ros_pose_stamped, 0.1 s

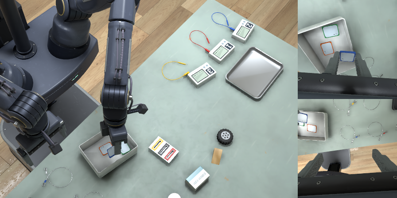R 431 -234 241, 0 0 -100, 0 -100 0, 110. L 525 -59 105, 17 -20 -97, 84 -49 24, 34. Camera 920 -388 1292, -32 39 -87, 73 68 3
right_pose: {position: {x: 0.4307, y: -0.2340, z: 0.2408}, orientation: {x: -1.000, y: 0.000, z: 0.001, w: 0.001}}
right_gripper: {position: 0.1100}
left_pose: {position: {x: 0.5246, y: -0.0590, z: 0.1049}, orientation: {x: 0.862, y: 0.489, z: 0.023, w: 0.129}}
left_gripper: {position: 0.0338}

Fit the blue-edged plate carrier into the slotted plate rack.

right_pose: {position: {x: 0.4306, y: -0.2340, z: 0.2409}, orientation: {x: -1.000, y: 0.000, z: 0.001, w: 0.000}}
left_pose: {position: {x: 0.5327, y: -0.0434, z: 0.1099}, orientation: {x: 0.886, y: 0.442, z: 0.080, w: 0.114}}
left_gripper: {position: 0.0001}
